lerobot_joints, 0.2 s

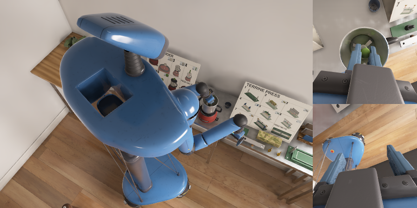R joints 23 1 113 0 -115 -23, 400 -353 174, 0 0 -100, 0 -100 0, 94. L joints -40 15 97 -11 -89 26, 502 -88 197, 41 -9 -91, -21 -98 0, 19. Torso joints 800. Base. Camera -289 -542 1549, 32 43 -85, 74 -67 -6
{"right_j1.pos": 23.1, "right_j2.pos": 1.1, "right_j3.pos": 113.5, "right_j4.pos": 0.0, "right_j5.pos": -114.6, "right_j6.pos": -23.2, "right_grip.pos": 100, "left_j1.pos": -40.5, "left_j2.pos": 14.5, "left_j3.pos": 96.8, "left_j4.pos": -11.3, "left_j5.pos": -89.1, "left_j6.pos": 26.3, "left_grip.pos": 21, "t1.pos": 800.2, "forward.pos": 0.0, "left.pos": 0.0, "turn_left.pos": 0.0}

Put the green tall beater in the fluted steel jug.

{"right_j1.pos": 23.1, "right_j2.pos": 1.2, "right_j3.pos": 113.4, "right_j4.pos": 0.0, "right_j5.pos": -114.5, "right_j6.pos": -23.2, "right_grip.pos": 100, "left_j1.pos": -40.4, "left_j2.pos": 13.9, "left_j3.pos": 94.5, "left_j4.pos": -11.4, "left_j5.pos": -86.1, "left_j6.pos": 26.9, "left_grip.pos": 0, "t1.pos": 800.2, "forward.pos": 0.1, "left.pos": 0.0, "turn_left.pos": 0.0}
